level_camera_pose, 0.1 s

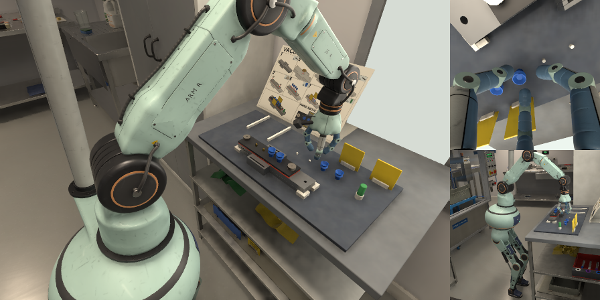R 293 508 634, 0 100 1, 37 -1 93, 34, tips 0 -25 147, 22 13 146, -21 12 146. Base. Camera 597, -1 62 79, 100 2 0
R573627408500600501537499593034t500500500i500500500m500500500 B500500500

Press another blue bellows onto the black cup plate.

R580629408500600500536500593034m501499500
